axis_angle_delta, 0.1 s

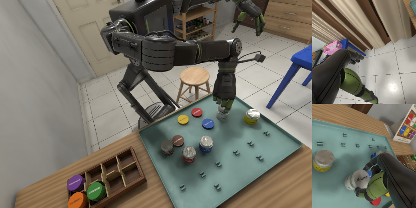R 518 -124 83, -1 1 -100, 40 -92 -1, 30, tips 15 16 124, 15 77 125, 6 45 62, -10 43 56, -22 42 51. L 437 281 209, 0 0 -100, -100 0 0, 96, tips 15 12 123, 21 -106 124, 4 -106 125, -13 -107 122, -28 -104 102. Base. Camera 607 -566 570, -52 45 -73, 77 62 -17

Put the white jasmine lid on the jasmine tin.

right position: 0.0 -0.1 -0.7; gripper: 1.4; thumb: 0.1 1.1 -0.1; index: 0.1 -1.1 -0.1; middle: 0.0 -0.1 0.1; ring: 0.0 0.0 0.0; little: 0.0 0.0 0.0
left position: 0.0 0.0 0.0; rotation: -0.25 0.88 0.42 0.1
base: 0.0 0.0 0.0
